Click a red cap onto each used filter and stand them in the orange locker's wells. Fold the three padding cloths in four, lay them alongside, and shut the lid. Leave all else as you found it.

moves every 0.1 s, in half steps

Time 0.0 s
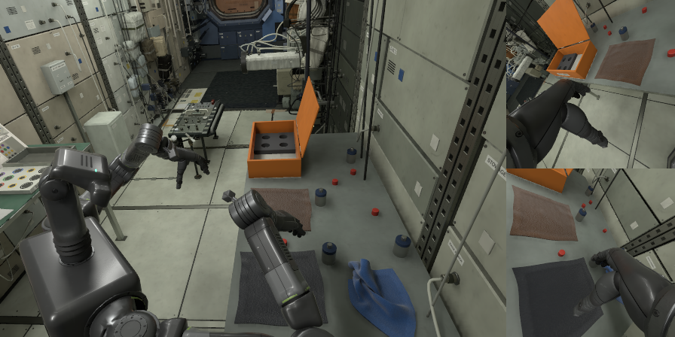C533 R508658396500600500572500569096t515488623i521606624m504606625r487607622l472604602e519647315 L438646462500600500428500431096t515512623i521394624m504394625r487393622l472396602e367645480

R498502499 L498502499
E507501
E527503
E556507
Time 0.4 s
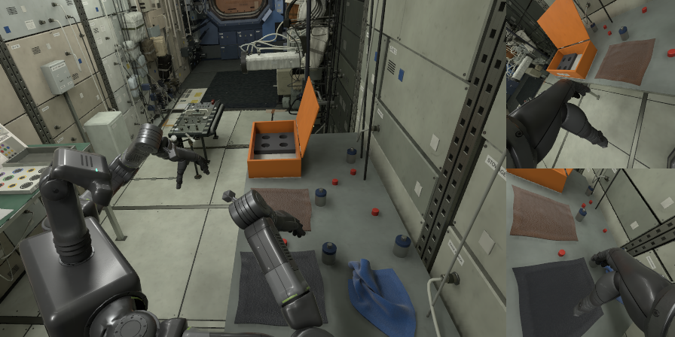C533 R508659396500600500572500569096t515488623i521606624m504606625r487607622l472604602e519647315 L438646462500600500428500431096t515512623i521394624m504394625r487393622l472396602e367645480

E587511
E615515
R498500499 E637517
E653519
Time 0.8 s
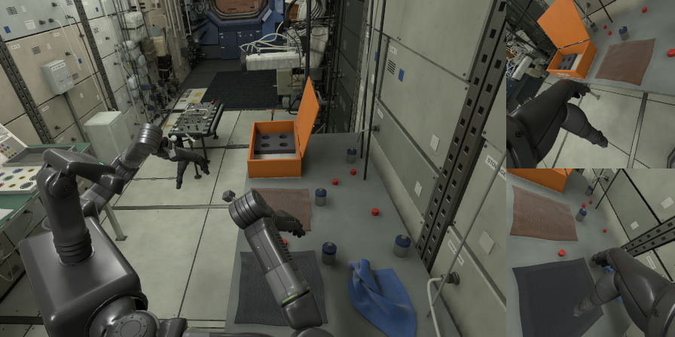C533 R508658396500600500572500569096t515488623i521606624m504606625r487607622l472604602e519647315 L438646462500600500428500431096t515512623i521394624m504394625r487393622l472396602e367645480

E659520
E657520
E645518
E624515
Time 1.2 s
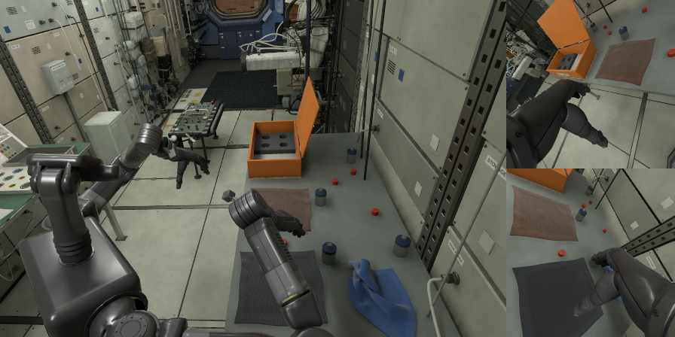C533 R508658396500600500572500569096t515488623i521606624m504606625r487607622l472604602e519647315 L438646462500600500428500431096t515512623i521394624m504394625r487393622l472396602e367645480

E597512
E565508
hold
hold
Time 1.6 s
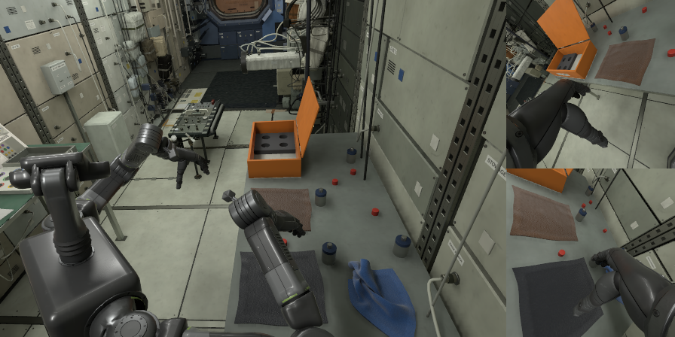C533 R508658396500600500572500569096t515488623i521606624m504606625r487607622l472604602e519647315 L438646462500600500428500431096t515512623i521394624m504394625r487393622l472396602e367645480

hold
hold
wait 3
R499496497 L499496497
R497484497e497478497 L497484497e502484496
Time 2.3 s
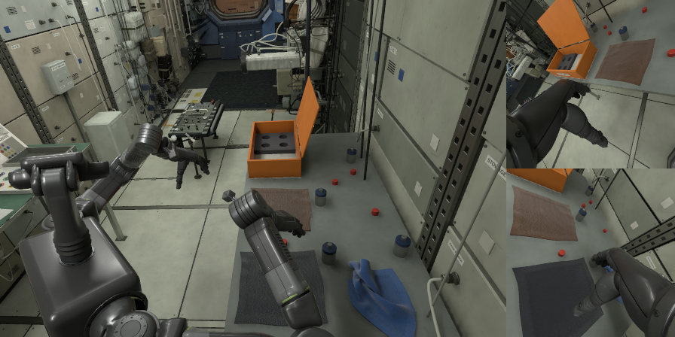C533 R508658396500600500572500569096t515488623i521606624m504606625r487607622l472604602e519647315 L438646462500600500428500431096t515512623i521394624m504394625r487393622l472396602e367645480

R497468497501500498500e492460492 L495468496501500498500e500472491
R495454496e488444488 L495454496e497458488
R495448496e487440490 L495448496e499454487
R498442499e488436493 L498442499e504448486
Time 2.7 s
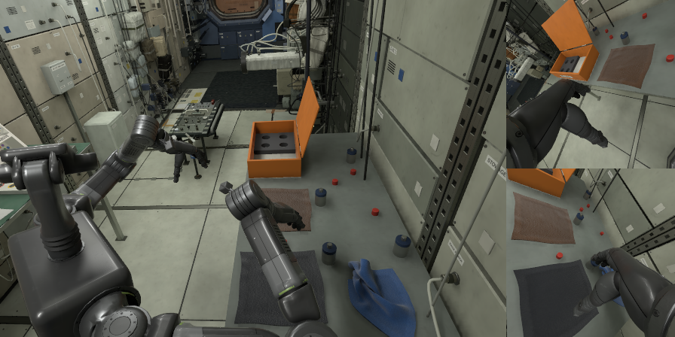C533 R508649396501600500572499569096t515488623i521606624m504606625r487607622l472604602e517637313 L438637462501600500428501431096t515512623i521394624m504394625r487393622l472396602e367638478

R500450500e489440495 L500450500e501452487
R500456500e490446493 L500456500e499456488
R500458500e490448493 L500460500e499456488
R498458499e490448493 L498456499e499456488
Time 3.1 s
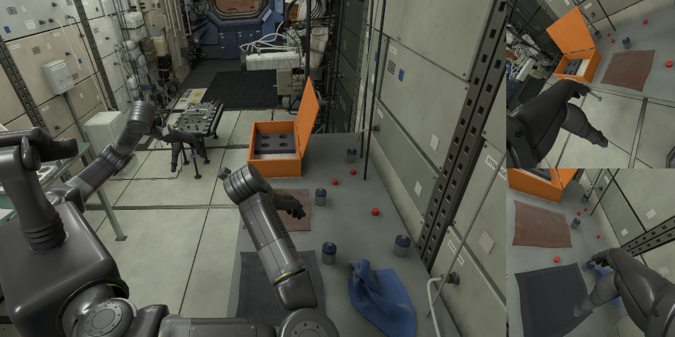C533 R508639396500600500572500569096t515488623i521606624m504606625r487607622l472604602e515626312 L438627462501600500428500431096t515512623i521394624m504394625r487393622l472396602e367629476

R498458499e490448493 L498456499e499456488
R498456499e492446494 L498454499e499454488
R500454500e492444494 L500456500e500454491
R500460500e493448495 L500460500e501458492
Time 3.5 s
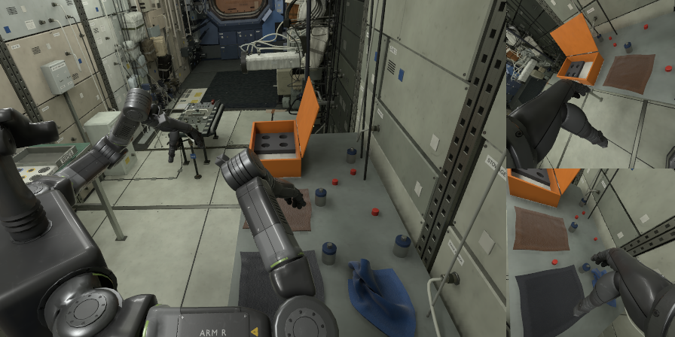C533 R508630396501600500572500569096t515488623i521606624m504606625r487607622l472604602e513615310 L438618462501600500428501431096t515512623i521394624m504394625r487393622l472396602e366621474

R498464499e493454497 L500466500e503464493
R498468499e493456495 L500468500e504466491
R498476499e494460493 L498474499500500500500e501472492
R500488500e495474496 L498488499e502484495
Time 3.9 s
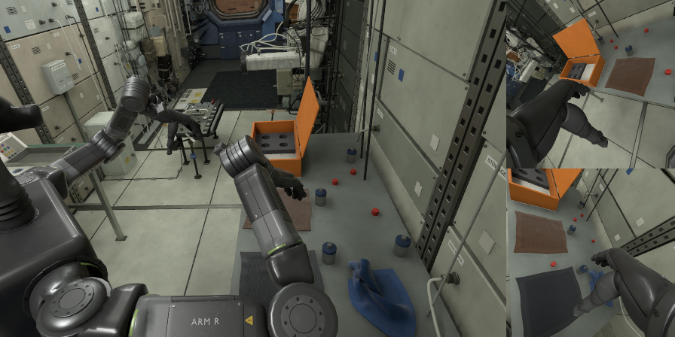C533 R508624396500600500572500569096t515488623i521606624m504606625r487607622l472604602e512607309 L438611462501600500428500431096t515512623i521394624m504394625r487393622l472396602e366615472

hold
hold
R498500499
L499500497500500500500
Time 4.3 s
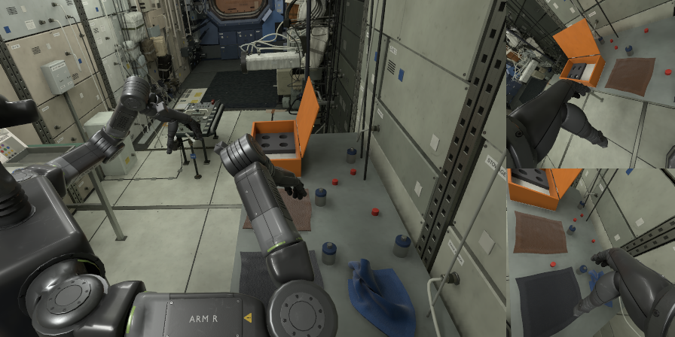C533 R508624396500600500572500569096t515488623i521606624m504606625r487607622l472604602e512606309 L438611463501600500428500431096t515512623i521394624m504394625r487393622l472396602e366615472

L497500497
E495501
E477502
R499500497499500502500 L498500499 E449505
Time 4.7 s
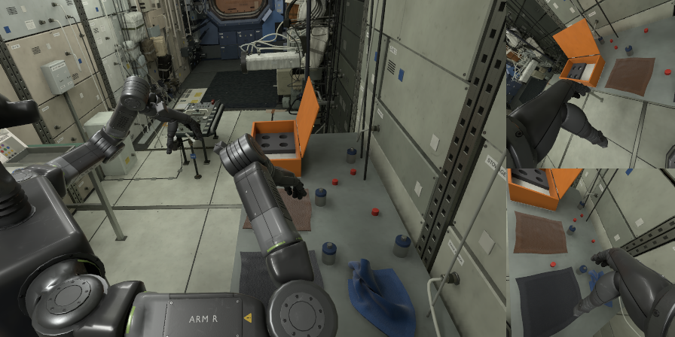C533 R508623396500600500572500569096t515488623i521606624m504606625r487607622l472604602e512606309 L438611462500600500428500431096t515512623i521394624m504394625r487393622l472396602e366615472

E415508
R498500499500500500500 E385512
E363514
E351515
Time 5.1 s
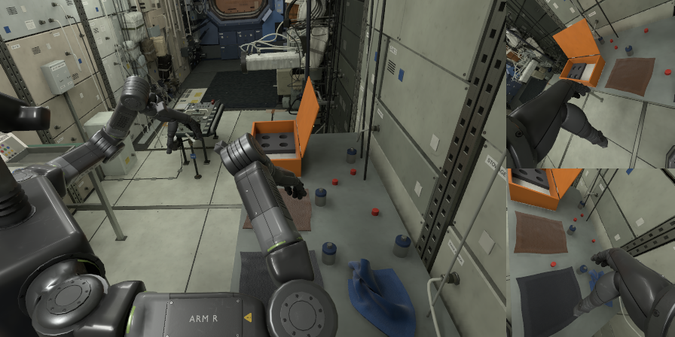C533 R508623396500600500572500569096t515488623i521606624m504606625r487607622l472604602e512606309 L438611462500600500428500431096t515512623i521394624m504394625r487393622l472396602e366615472

E351515
E364514
E386511
E419508
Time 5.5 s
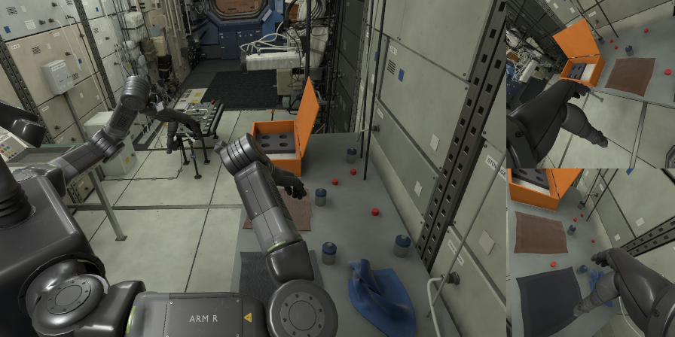C533 R508623396500600500572500569096t515488623i521606624m504606625r487607622l472604602e512606309 L438611462500600500428500431096t515512623i521394624m504394625r487393622l472396602e366615472

E454504
hold
hold
hold
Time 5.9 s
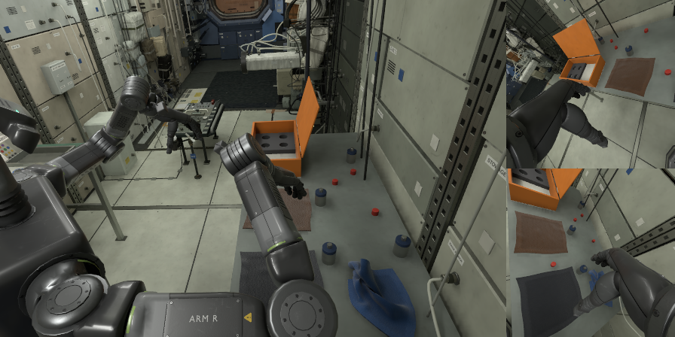C533 R508623396500600500572500569096t515488623i521606624m504606625r487607622l472604602e512606309 L438611462500600500428500431096t515512623i521394624m504394625r487393622l472396602e366615472

hold
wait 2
B501501499
B503505494
R499502499 B508511486
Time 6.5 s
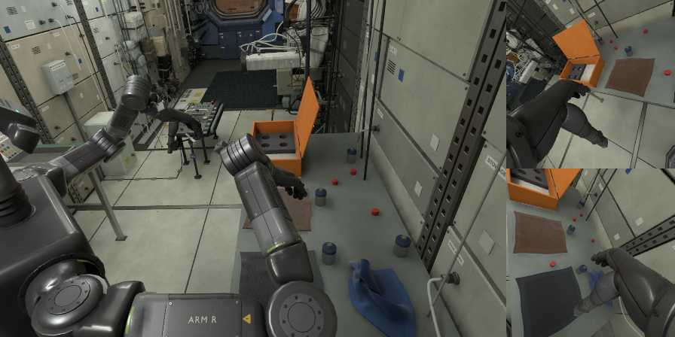C533 R509623396500600500573500568096t515488623i521606624m504606625r487607622l472604602e512606309 L439611463500600500427500432096t515512623i521394624m504394625r487393622l472396602e367615473

B513519478
B518526470
B523533461
B528538453
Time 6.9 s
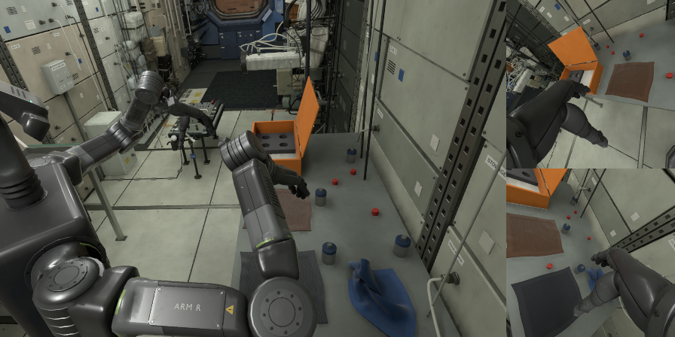C533 R510623398500600500579500561096t515488623i521606624m504606625r487607622l472604602e506606311 L448611472501600500420500440096t515512623i521394624m504394625r487393622l472396602e376615487

B531543447
B534547443
B538550438
B541553434
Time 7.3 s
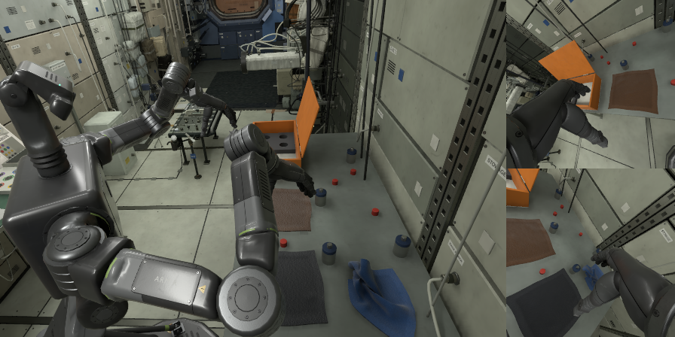C533 R515623401500600500589500546096t515488623i521606624m504606625r487607622l472604602e495606316 L467610485501600500411500455096t515512623i521394624m504394625r487393622l472396602e398614512

B542555432
B542556431
B542556430
B541555432
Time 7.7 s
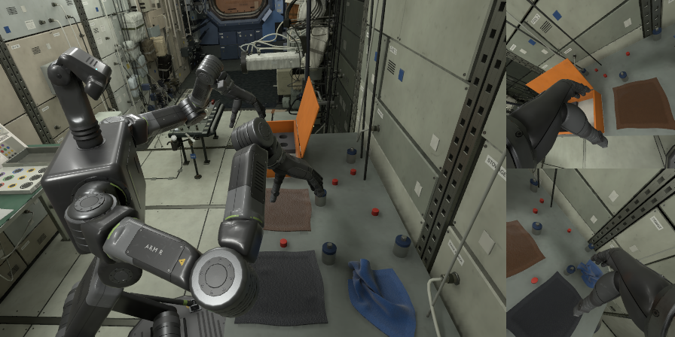C533 R521623405500600500597500526096t515488623i521606624m504606625r487607622l472604602e484606325 L491611497500600499403500474096t515512623i521394624m504394625r487393622l472396602e429614536

B540553435
B538551438
B535548442
B531542448
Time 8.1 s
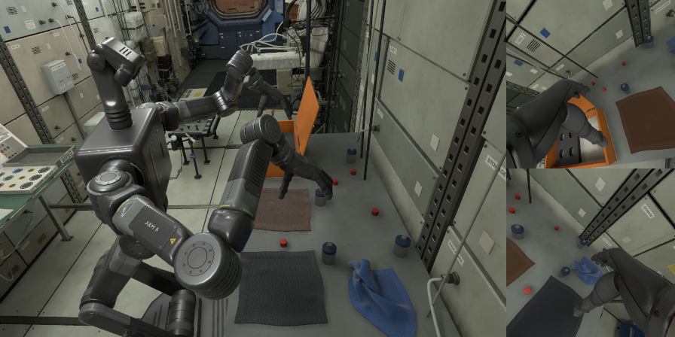C533 R527624405500600500600500508096t515488623i521606624m504606625r487607622l472604602e475606335 L515611501500600500400500492096t515512623i521394624m504394625r487393622l472396602e461615553

B528538454
B523532461
B518526468
B513519477
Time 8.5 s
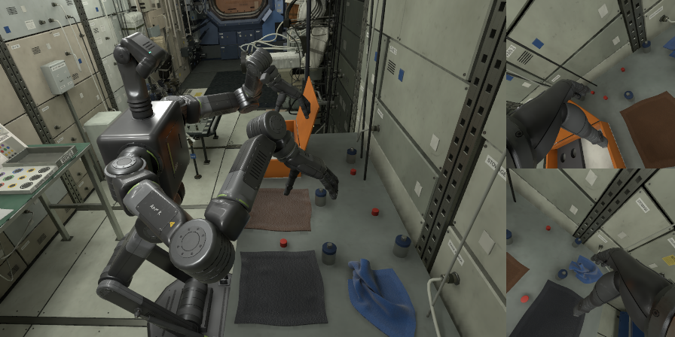C533 R530623407500600499600500497096t515488623i521606624m504606625r487607622l472604602e471606342 L529611504500600499400500503096t515512623i521394624m504394625r487393622l472396602e483615560

B508512486
hold
hold
hold
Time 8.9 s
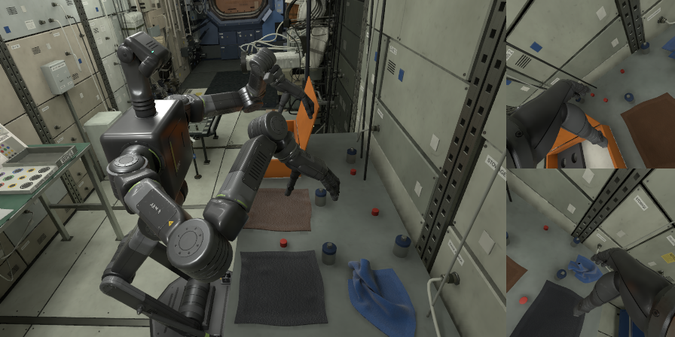C533 R531623406500600500600500495096t515488623i521606624m504606625r487607622l472604602e470606343 L531611502500600500400500505096t515512623i521394624m504394625r487393622l472396602e488615561

hold
hold
hold
hold
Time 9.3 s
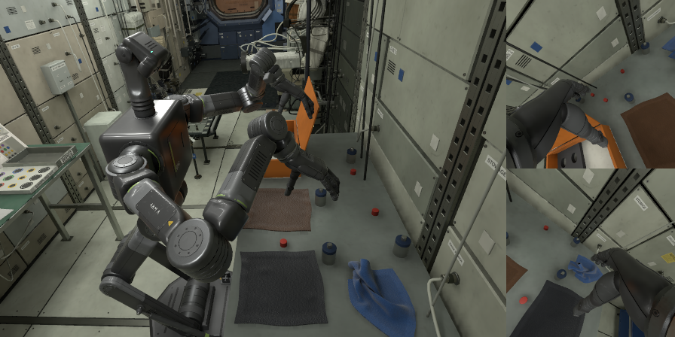C533 R531623406500600500600500495096t515488623i521606624m504606625r487607622l472604602e470606343 L531611503500600499400500505096t515512623i521394624m504394625r487393622l472396602e488615561

hold
hold
hold
Rr500499500
Ri501500500m501500500r500480501l501492504
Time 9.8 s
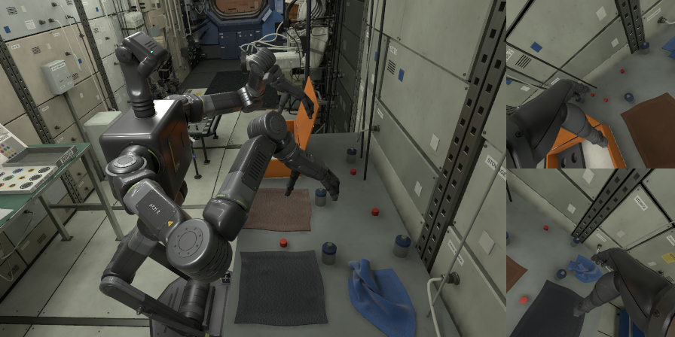C533 R531623406500600500600500495096t515488623i521606624m504606625r487606622l472604602e470606343 L531611503500600499400500505096t515512623i521394624m504394625r487393622l472396602e488615561

Ri502500500m502500500r501448487l503463506
Ri502500500r502437457l507439486
Rr502458447l506447460
Rr502486461l505473456
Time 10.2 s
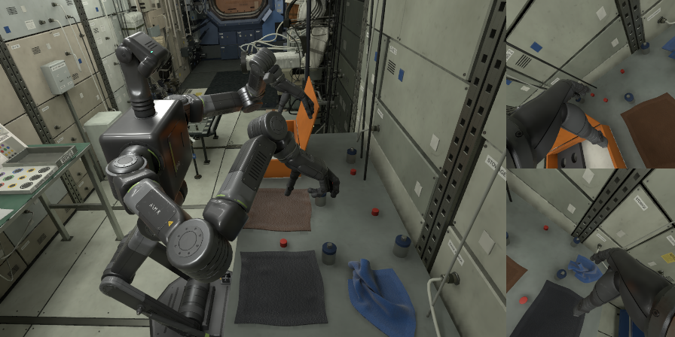C533 R531623406500600500600500495096t515488623i523606624m506606625r489540583l478543590e470606343 L531611503500600499400500505096t515512623i521394624m504394625r487393622l472396602e488615561

Rr501499487l501496474
Rr500500498l500500491
R498504502t500502501i501494501m500497500r500500497l500501495
R494514506500498500500t500508501i501489501m500492500
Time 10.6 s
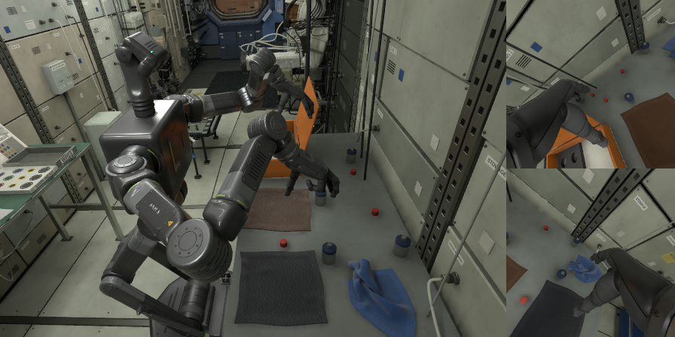C533 R531624406500600500600500495096t515488623i523604625m506606625r490540569l479539562e470606343 L531611503500600499400500505096t515512623i521394624m504394625r487393622l472396602e488615561

R489526515500496500500t500511501i500486501m500488500
R481542523500494500500t500512501i500488500m500488500l500500499
R475556529500490500500t500512500i500489500m500488500
R470566535500488500500t500512500i500489500m500488500
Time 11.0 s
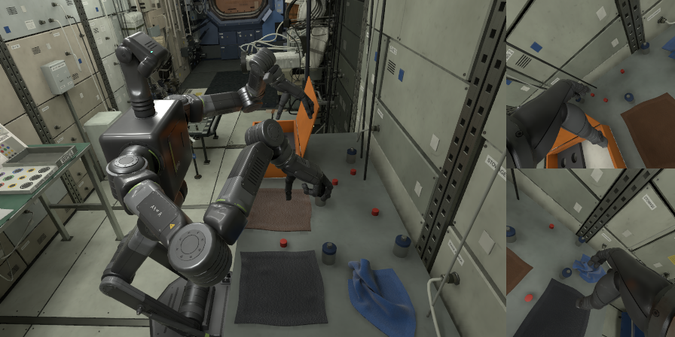C533 R528631410500600500600500500072t515502625i524587626m506591625r490540566l479539560e470609343 L531611503500600499400500505096t515512623i521394624m504394625r487393622l472396602e488615561

R468572538500488500500t500512500i500495500m501488500
R468576540500488500500t500505500i500495500m501495500
R468578540500488500500t500504500i500496500m500495500
R468578542502488500500t500503500
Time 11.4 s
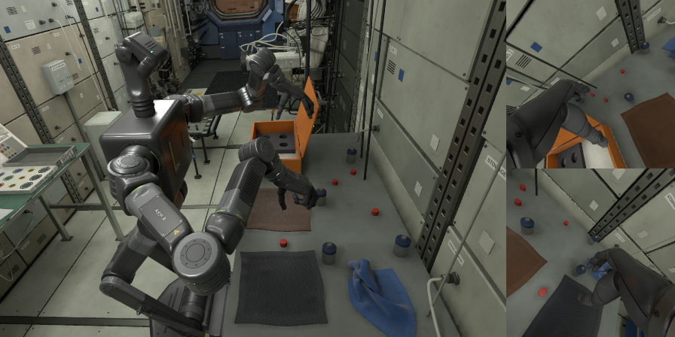C533 R522645418500600500600500508053t515512625i524579626m507581625r490540566l479539560e470616344 L531611503500600499400500505096t515512623i521394624m504394625r487393622l472396602e488615561

R468576542502488500500t500504500
R468578540500486500500t500507499i500496499m500496499r500501499l500500499
R470578537500484500500t500501500i500500499m500499500r500501500
R473582531500488500500i500501500
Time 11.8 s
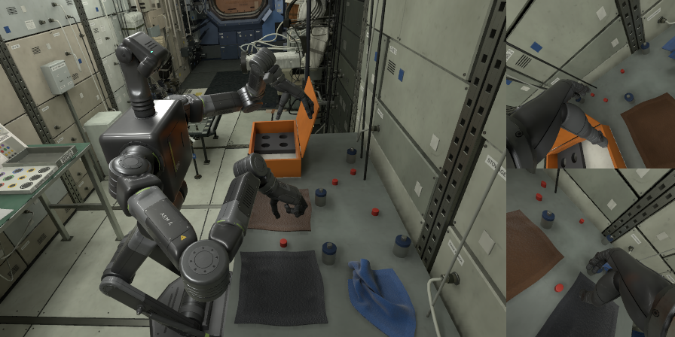C533 R516660426500600500598500517043t515518624i524575625m506576625r490540566l478539559e469624346 L531611503500600499400500505096t515512623i521394624m504394625r487393622l472396602e488615561

R481586523l501500500
R489584513
R494576504
R496560500
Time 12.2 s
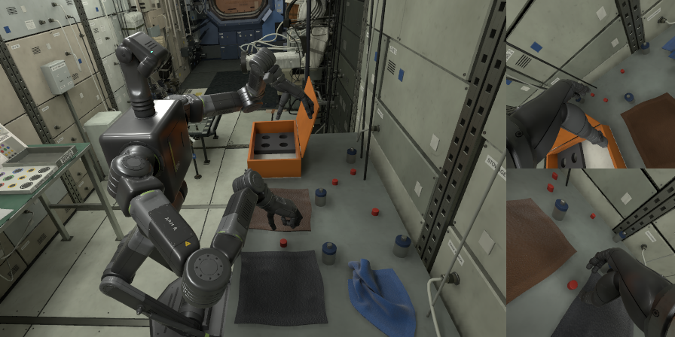C533 R514676429499600500598501520047t515516624i524578625m506577625r490541566l479539559e468632347 L531611503500600499400500505096t515512623i521394624m504394625r487393622l472396602e488615561

R498544500
R498524500
hold
R500502500
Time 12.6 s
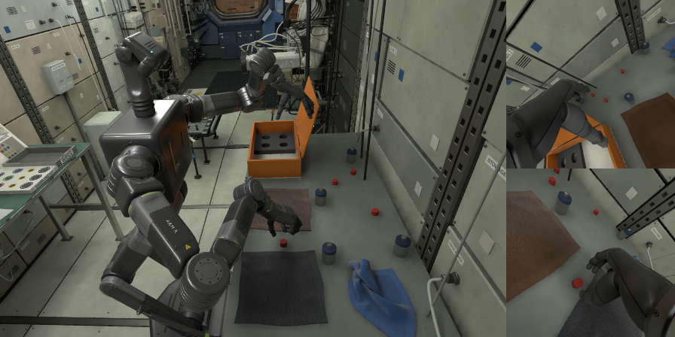C533 R514682429500600500598500520047t515516625i524578625m506577625r490541566l479539559e466635348 L531611503500600499400500505096t515512623i521394624m504394625r487393622l472396602e488615561

hold
hold
R498524500500500498500
R498548500
R498564500
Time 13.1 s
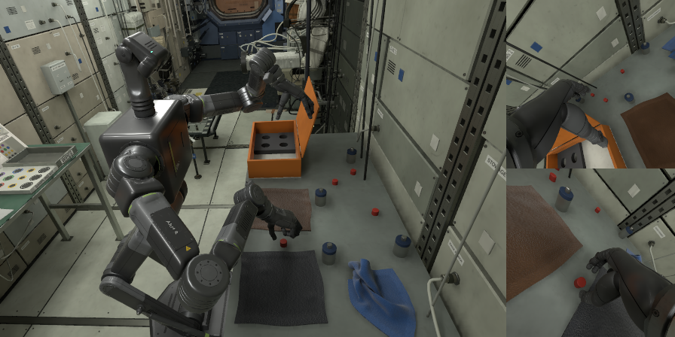C533 R514688429500600500598500520047t515516624i524578625m506577625r490541566l479539559e466637348 L531611503500600499400500505096t515512623i521394624m504394625r487393622l472396602e488615561

R498560500
R498540500
hold
hold
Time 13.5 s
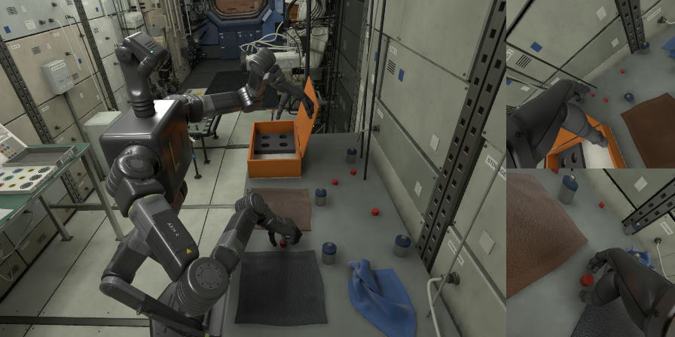C533 R514694429500600500598500520047t515516625i524578625m506577625r490541566l479539559e464640349 L531611503500600499400500505096t515512623i521394624m504394625r487393622l472396602e488615561

hold
Rt500506500i500495500m500495500
hold
Ri500495500m500495500
Rt500505500i500495500m500495500
